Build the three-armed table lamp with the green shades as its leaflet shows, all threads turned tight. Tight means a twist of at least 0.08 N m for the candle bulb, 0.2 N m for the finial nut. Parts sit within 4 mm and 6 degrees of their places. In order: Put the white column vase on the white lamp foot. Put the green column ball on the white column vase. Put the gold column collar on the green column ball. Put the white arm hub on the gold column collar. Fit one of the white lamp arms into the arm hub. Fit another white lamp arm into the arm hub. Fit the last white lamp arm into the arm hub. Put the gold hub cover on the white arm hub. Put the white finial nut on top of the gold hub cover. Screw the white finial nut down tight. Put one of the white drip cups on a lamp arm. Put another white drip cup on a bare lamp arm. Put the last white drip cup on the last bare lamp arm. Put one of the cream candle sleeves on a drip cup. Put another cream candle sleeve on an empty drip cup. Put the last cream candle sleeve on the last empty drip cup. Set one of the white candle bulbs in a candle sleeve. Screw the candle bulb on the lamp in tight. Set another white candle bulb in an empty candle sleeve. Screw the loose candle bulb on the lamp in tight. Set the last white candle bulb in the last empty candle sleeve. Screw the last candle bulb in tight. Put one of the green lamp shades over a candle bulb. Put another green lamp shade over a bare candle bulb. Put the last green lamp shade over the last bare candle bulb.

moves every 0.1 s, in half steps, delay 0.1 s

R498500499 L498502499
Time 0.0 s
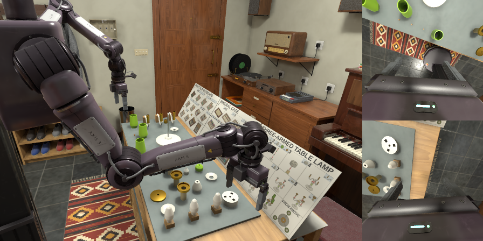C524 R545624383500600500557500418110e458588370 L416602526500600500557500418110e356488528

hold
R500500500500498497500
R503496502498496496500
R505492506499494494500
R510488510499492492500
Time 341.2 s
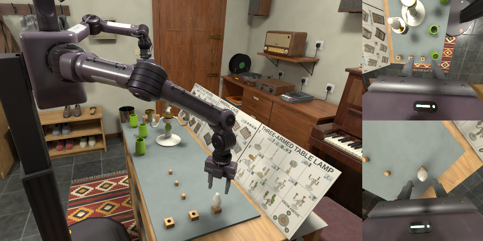C524 R532645415500600500590500457054e471536398 L440584604505599487408499461046e365504592

L478500508498466499500
L477500510498464499500
L477500510497464498500
L477500513497464498500
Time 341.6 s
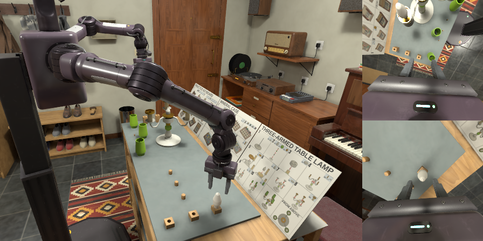C524 R532645415500600500590500457054e471536398 L436583606509599488422500438046e357507595

L477500513498464499500
L479502511498466499500e480494502
L480502510498466499500e480488500
L480500510498464499500e479496501
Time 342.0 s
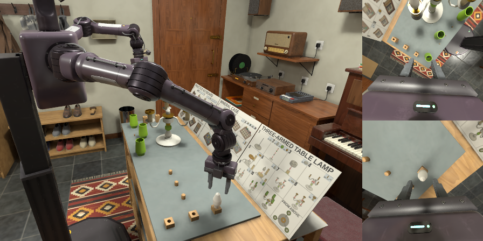C524 R532645415500600500590500457054e471536398 L432583609514599490442499419046e351507596

L477502510498464499500e475504503
L476502512500464497500
L477502513500464497500
L479502511498466499500
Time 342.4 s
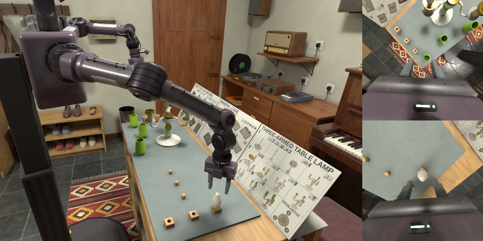C524 R532645415500600500590500457054e471536398 L427583612518598493467500406046e343509597

L479504511498466499500
L479504511500464497500
L480504510500466497500
L480504510501472498500
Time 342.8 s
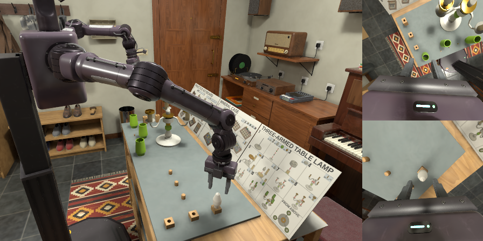C524 R532645415500600500590500457054e471536398 L423584614520598498493499400046e337512598

L480510510500482500500
L483514509500490500500
L488512506
hold
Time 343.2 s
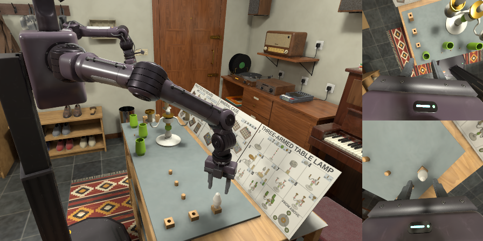C524 R532645415500600500590500457054e471536398 L420586616520598500502500400046e334513598

hold
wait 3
L500500497
L501500498
hold
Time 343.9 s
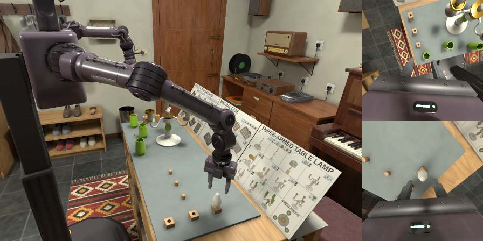C524 R532645415500600500590500457054e471536398 L421586616520598500502500400046e335513598

hold
hold
R497522500
R497544500
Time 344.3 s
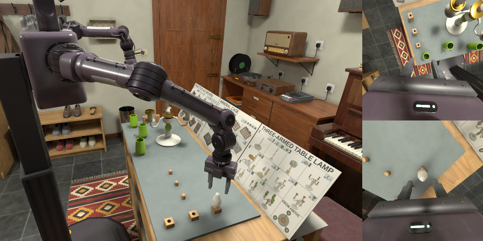C524 R532647415500600500590500457054e471537399 L421586616520598500502500400046e335513598

R497556500
R500560500501498498500
R499552502
R497540500
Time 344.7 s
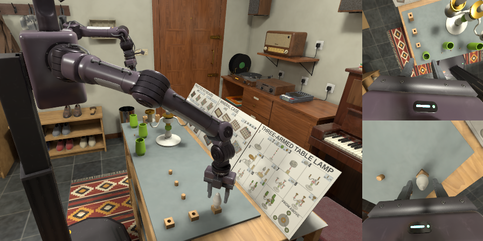C524 R532659415500600500591500457054e472545404 L421586616520598500502500400046e335513598

R496522499
R496506499 L496502499
hold
R498500499498500499460
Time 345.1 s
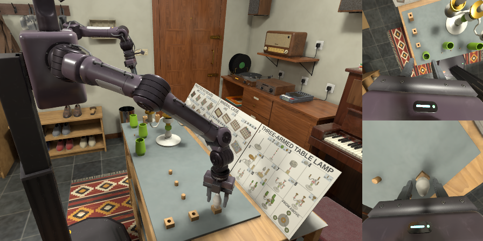C524 R532662415500600501590500457054e472546405 L421586616520598500502500400046e335513598

R498500499500500500460
R497500500500500500460
hold
R498500499500500500460
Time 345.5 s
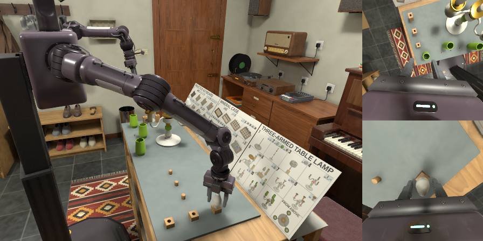C524 R532662415500600500590500457037e472546405 L421586616520598500502500400046e335513598

R498500499500500500463
hold
hold
R497498500
R497482500
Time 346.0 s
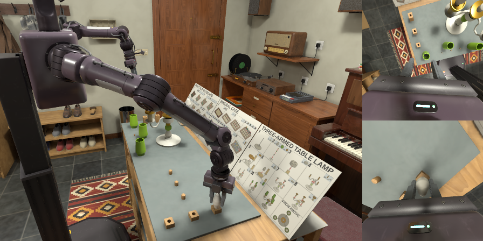C524 R532662415500600500591500457032e472546405 L421586616520598500502500400046e335513598

R495464504
R482456524
R466456547
R454456566e493462479
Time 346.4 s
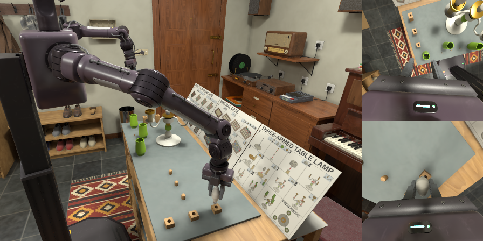C524 R529653421501600500590500457032e471540399 L421586616520598500502500400046e335513598

R448454576
R444454581
R443456583
R443458583
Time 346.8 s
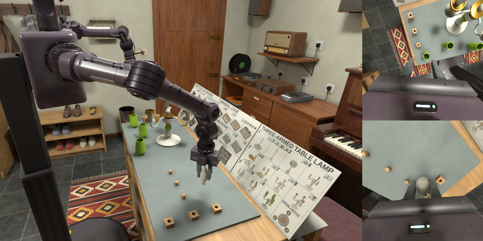C524 R517643438501600500590499457032e470534396 L421586616520598500502500400046e335513598

R443458583
R443460583e514484524
R445460584e515482532
R443460583e517484536
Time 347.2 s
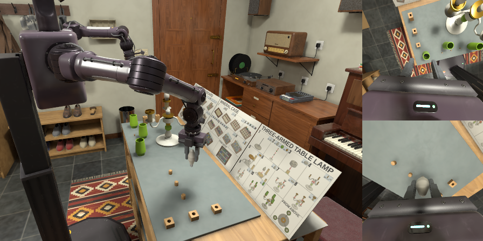C524 R505633457501600500590499457032e471531399 L421586616520598500502500400046e335513598

R443460583
R444460581
R443460583
R443462583e518480565
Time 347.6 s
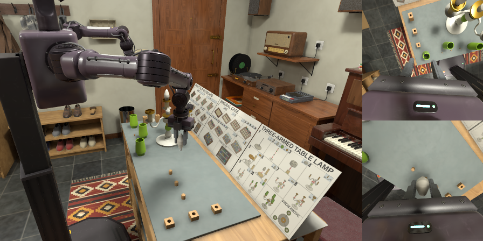C524 R493624475501600500590499457032e475529408 L421586616520598500502500400046e335513598

R443462583e516466574
R445462584e511454580
R443464583e506456583
R443462583e499458586
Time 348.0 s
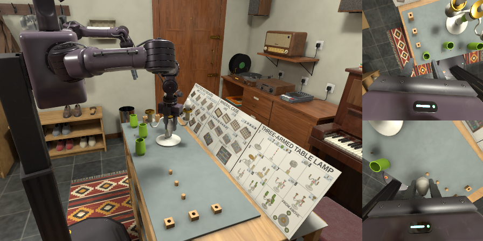C524 R480615494501600500590499457032e478520425 L421586616520598500502500400046e335513598

R443462583e494458586
R444464581e488466587
R443466583e480462588
R443466583e475466584
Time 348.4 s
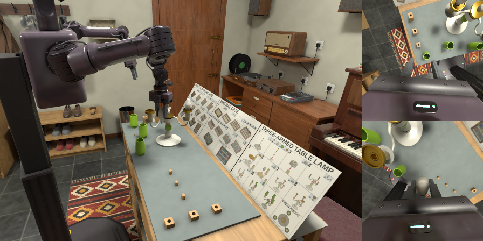C524 R468607513500600500590500457032e475512444 L421586616520598500502500400046e335513598

R444466581e472476582
R444470581e467482581
R448474576e459474579
R458484561e460478565
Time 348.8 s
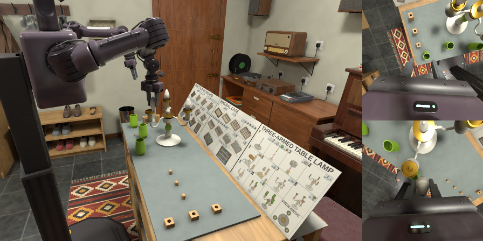C524 R456600532500600500590500457032e467507462 L421586616520598500502500400046e335513598

R468496544
R484510521
R496520502
R501516496
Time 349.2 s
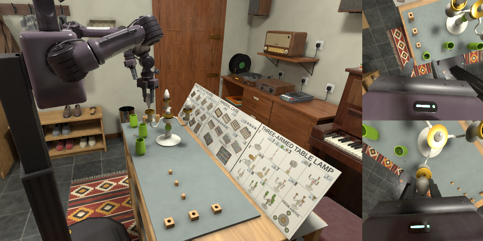C524 R452601538500600500590500457032e464507468 L420586616521598500502500400046e335513598

hold
hold
hold
R498502496
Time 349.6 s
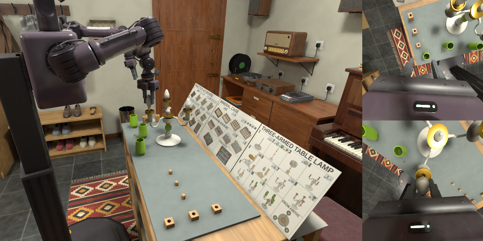C524 R452602538500600500590500457032e464508469 L421586616520598500502500400046e335513598

R502506494
R505508494
R504510495
R501510496
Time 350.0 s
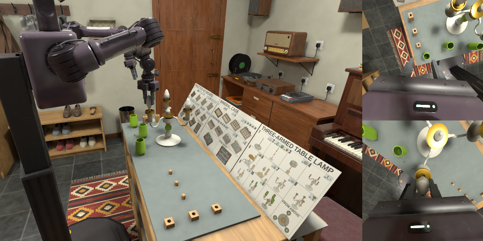C524 R452603538500600500590500457032e464508468 L421586616520598500502500400046e335513598

R500510497498500499500
R498510496
R498510496
R498510496
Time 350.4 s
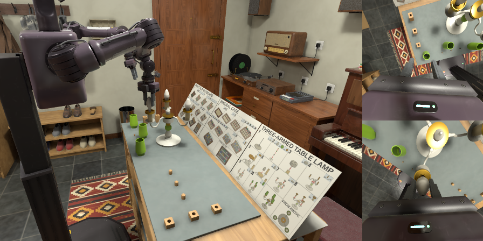C524 R452605538501600499590499457032e464509469 L420586616520598500502500400046e335513598

R500512497
R500512497
R500508497
R498500496
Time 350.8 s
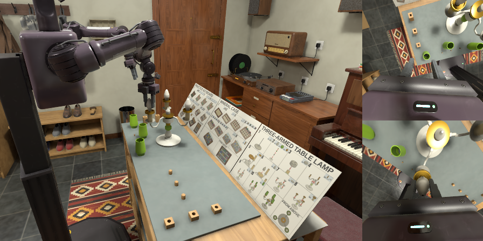C524 R452607538501600499590499457032e464510470 L421586616520598500502500400046e335513598

hold
hold
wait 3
R498502496
R498504496501506498500
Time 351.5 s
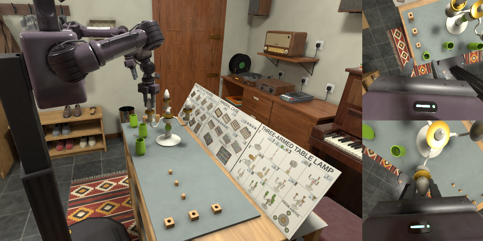C524 R452607538500600499590499457032e464510470 L421586616520598500502500400046e335513598

R498504496501532498500
R500504497500552500510
R500504497500540500500
hold
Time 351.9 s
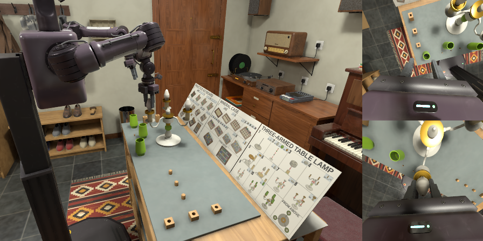C524 R452607538501600499577499436032e465513469 L421586616520598500502500400046e335513598

hold
R500502497500492500500
R499500494500454500500
R499500494500414500500e488472506
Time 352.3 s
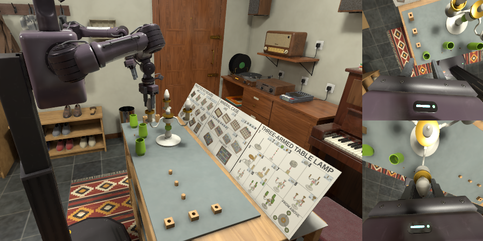C524 R452608538501600499580499440042e465513469 L421586616520598500502500400046e335513598

R500500497500396500500
R500500497500394500500e481468511
R498502496500392500500
R500500497500392500500
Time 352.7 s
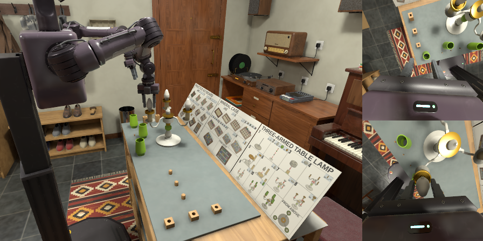C524 R452607538501600499599499514042e462506471 L421586616520598500502500400046e335513598

R500500497500394500500e476468512
R498502496500394500500
R498502496500392500500
R500500497499392502500e472470513
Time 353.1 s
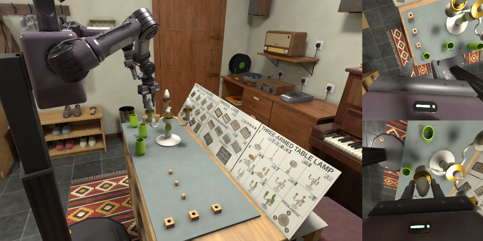C524 R452608538501600500557500582042e457499472 L421586616520598500502500400046e335513598

R501500496498394499500
R500500497500394500500e484486508
R498502496499394502500e499502502
R501502496500394500500e502504501
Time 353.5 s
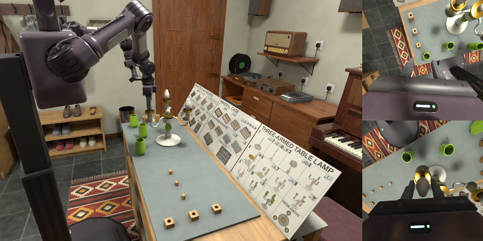C524 R452607538501600499479501598042e454496474 L420586616520598500502500400046e335514598

R501502496500392500500e498500503
R500500497500392500500e496498505
R497500498500392500500e499502504
R498502496500392500500e500502503
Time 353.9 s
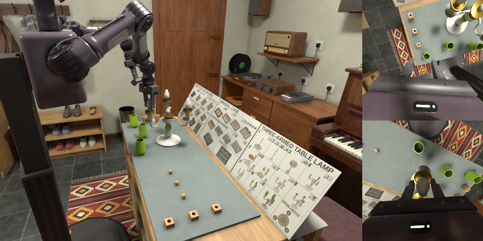C524 R453607538501600500414501551042e454495473 L421586616520598500502500400046e335513598

R498502496499394502500e498500503
R500500497499394502500e495500504
R500502497500394500500e498502503
R500502497500392500500e500502503
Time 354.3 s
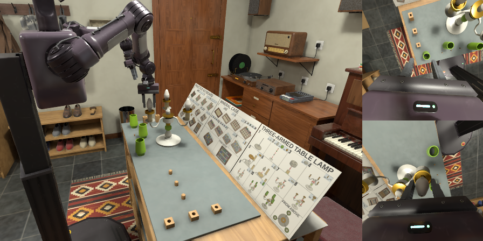C524 R452607538501600499404500472042e453495474 L421586616520598500502500400046e335514598

R500500497500392500500e502504501
R501500496500400500500e498502503
R499502494500440500500
R498502496500480500500
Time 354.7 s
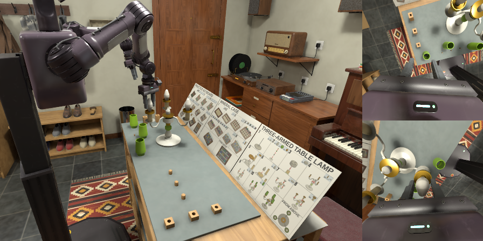C524 R453607538501600500449500414042e454495473 L421586616520598500502500400046e335513598

hold
R500500497500500500460
R500500497500500500460
R500500497500500500460
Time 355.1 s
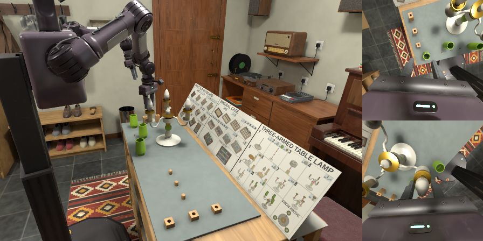C524 R452607538501600500453500412042e453495474 L421586616520598500502500400046e335513598

R500502497500500500460
hold
hold
hold
hold
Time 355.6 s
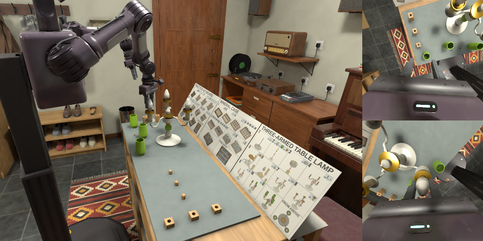C524 R452607538501600499453500412033e453495474 L421586616520598500502500400046e335513598

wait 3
R498504496500508500500
R498506496500544500500
R500506497502582501500
R500504497503600500500
